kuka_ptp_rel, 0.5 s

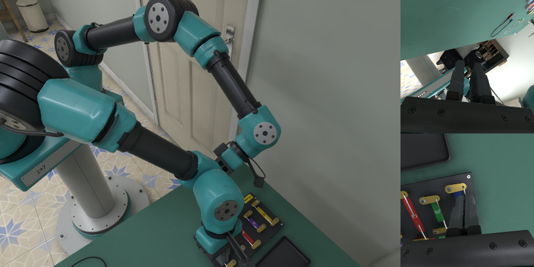R joints -13 61 81 -50 45 72, 780 -123 42, 19 -20 -96, -38 -92 11, 1. L joints -8 63 64 30 81 -1, 670 26 96, -46 -67 -58, 15 -71 69, 13. Camera 827 -322 657, -33 62 -71, 87 49 1

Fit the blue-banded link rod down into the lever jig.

R: PTP_REL {A1 -0.01, A2 0.29, A3 -0.03, A4 -0.20, A5 -0.16, A6 0.29}
R: GRIP(0.0)
